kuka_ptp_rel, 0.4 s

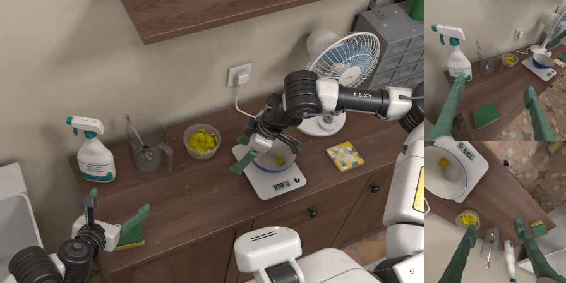R joints 140 43 -99 111 -72 5 108, 601 -219 236, 26 21 -94, -79 61 -8, 80. L joints 78 50 -45 135 -51 -36 -84, 583 128 237, 67 -58 -47, -66 -75 0, 124. Torso joints 405. Camera -59 254 1349, 52 -30 -80, -42 -91 7

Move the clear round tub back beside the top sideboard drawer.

END
